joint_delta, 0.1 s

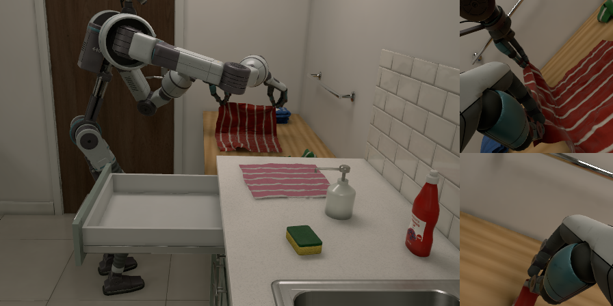R joints 91 40 -79 95 41 -72 87, 845 -139 992, 10 22 -97, 92 -40 0, 0, tips 22 52 152, 30 69 154, 6 69 153. L joints 45 19 -45 132 3 -94 21, 579 -25 992, 30 11 -95, -86 46 -21, 0, tips 22 -53 151, 30 -67 153, 6 -67 153. Torso joints 508. Base. Camera -367 -2105 1503, 41 85 -33, 91 -42 5

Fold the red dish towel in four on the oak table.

R490546507530509524496500t501506498i500495498m500499500 L511463452494443467508500t501495498i500504499m500502499 B500500500
